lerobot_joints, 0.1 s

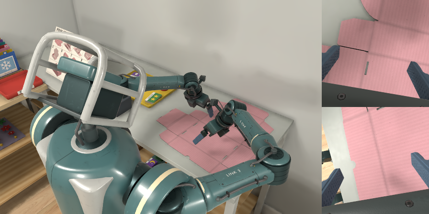R joints 92 31 -98 81 -62 64 -39, 518 -52 89, -8 50 -86, 98 -12 -16, 110. L joints 86 13 -87 58 -111 72 43, 664 68 86, 40 -4 -91, -9 -100 1, 110. Torso joints 325. Base. Camera -241 -480 882, 60 53 -60, 65 -76 -2
{"right_j1.pos": 91.6, "right_j2.pos": 30.8, "right_j3.pos": -98.4, "right_j4.pos": 80.8, "right_j5.pos": -62.1, "right_j6.pos": 64.0, "right_j7.pos": -38.6, "right_grip.pos": 100, "left_j1.pos": 85.8, "left_j2.pos": 12.6, "left_j3.pos": -86.6, "left_j4.pos": 58.3, "left_j5.pos": -110.5, "left_j6.pos": 71.7, "left_j7.pos": 43.0, "left_grip.pos": 100, "t1.pos": 325.5, "forward.pos": 0.0, "left.pos": 0.0, "turn_left.pos": 0.0}

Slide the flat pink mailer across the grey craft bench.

{"right_j1.pos": 93.4, "right_j2.pos": 28.8, "right_j3.pos": -99.9, "right_j4.pos": 79.4, "right_j5.pos": -69.1, "right_j6.pos": 67.8, "right_j7.pos": -37.7, "right_grip.pos": 100, "left_j1.pos": 85.7, "left_j2.pos": 12.7, "left_j3.pos": -86.6, "left_j4.pos": 58.4, "left_j5.pos": -110.5, "left_j6.pos": 71.6, "left_j7.pos": 43.0, "left_grip.pos": 100, "t1.pos": 325.8, "forward.pos": -0.1, "left.pos": 0.3, "turn_left.pos": 0.0}
